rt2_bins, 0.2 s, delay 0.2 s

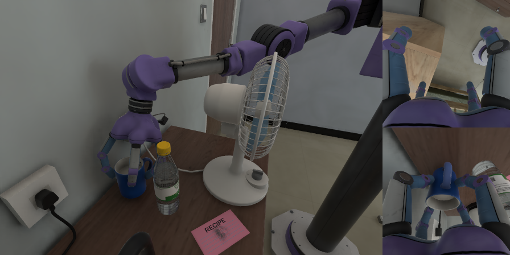R 832 -506 904, 32 7 -94, 49 84 23, 72, tips 0 -52 178, 41 0 178, 1 40 178, -51 0 178. L 736 258 892, 0 0 -100, 0 -100 0, 195, tips 0 110 179, 110 0 179, 0 -110 179, -110 0 179. Camera 984 -119 1287, -60 -61 -52, -71 70 1

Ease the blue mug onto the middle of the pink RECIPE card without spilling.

0 129 133 162 128 129 138 180 128 128 128 128 128 128 128 128 128 128 128 128 128 128 128 128 128 128 0 128 128 128 128 128 128 128 128 128 128 128 128
